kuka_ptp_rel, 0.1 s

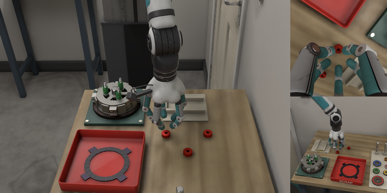R joints -15 52 92 0 36 -141, 612 152 915, 0 0 -100, -91 40 0, 35, tips 0 -25 147, 24 -8 147, 15 21 147, -15 20 146, -24 -8 147. Torso joints 816. Base. Camera 1372 173 1562, -80 -8 -59, -7 100 -5

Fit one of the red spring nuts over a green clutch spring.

PTP_REL {A1 -0.01, A2 0.98, A3 -0.46, A4 0.00, A5 -0.51, A6 0.01}
GRIP(34.8)
